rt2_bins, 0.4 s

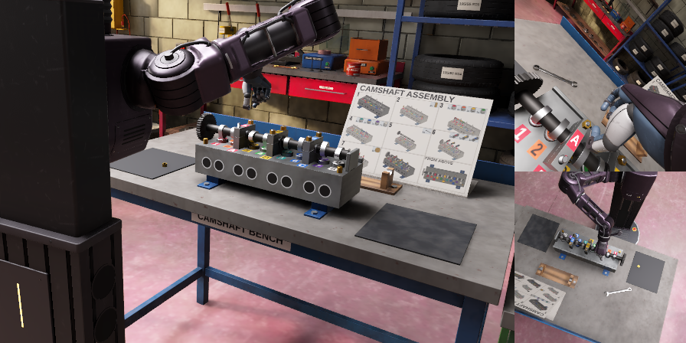R 533 -121 201, 0 0 -100, 100 -3 0, 18, tips 14 18 91, 14 61 92, 5 36 62, -8 35 54, -19 33 47. Base. Camera -676 -611 445, 89 34 -31, 37 -93 5

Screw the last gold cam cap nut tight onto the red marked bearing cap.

0 123 189 138 128 128 134 198 128 128 128 128 128 128 128 128 128 128 127 128 129 128 129 128 128 128
